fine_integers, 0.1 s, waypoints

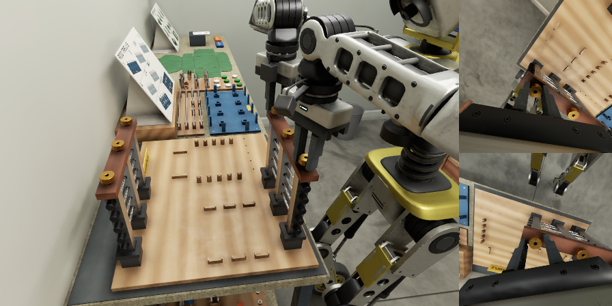R 351 -36 1104, 0 0 -100, -51 86 0, 34. L 349 167 1103, 1 1 -100, 41 -91 0, 24. Base. Camera 538 584 1419, -10 -82 -57, -99 12 -1
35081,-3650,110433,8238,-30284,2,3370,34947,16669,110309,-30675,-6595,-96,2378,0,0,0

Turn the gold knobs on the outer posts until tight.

35153,-3695,110393,14101,-28042,10,3370,34971,16694,110338,-31379,617,-36,1493,-2,3,1
